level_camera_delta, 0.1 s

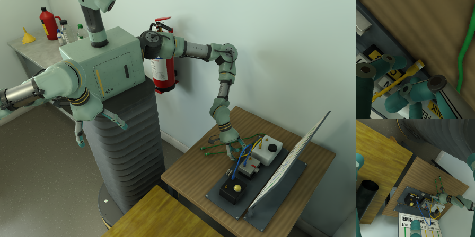R -280 613 627, 8 96 26, 61 -25 75, 142, tips 0 -82 147, 71 41 147, -71 41 147. L 237 1068 843, 34 82 -46, -46 57 68, 34, tips 0 -29 102, 20 -11 146, -20 -11 146. Base. Camera 1890, -3 69 72, 100 4 0

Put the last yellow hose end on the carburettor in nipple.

R500500500500500500500 L500500500500500500482t500500500i482510496m518510496 B500500500
